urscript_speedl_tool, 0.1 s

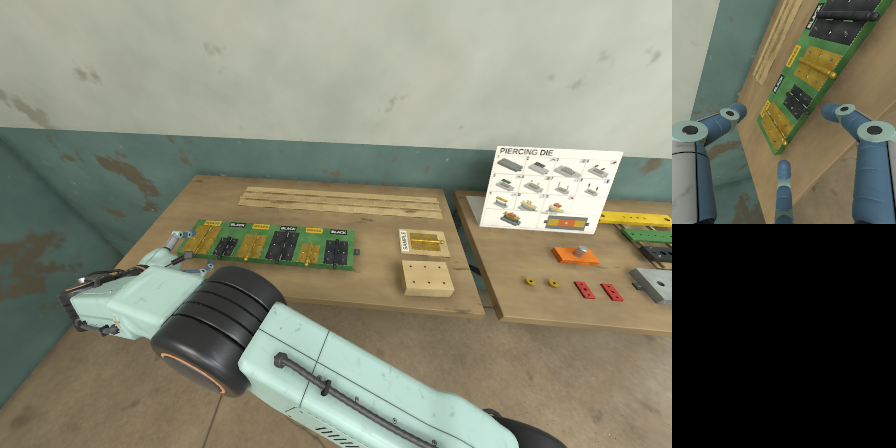R -398 534 406, 10 54 84, -6 84 -54, 94, tips 0 -55 147, 47 28 147, -47 27 147. Base. Head -12 46. Camera 1538, 0 72 70, 100 0 0

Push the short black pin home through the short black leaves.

halt
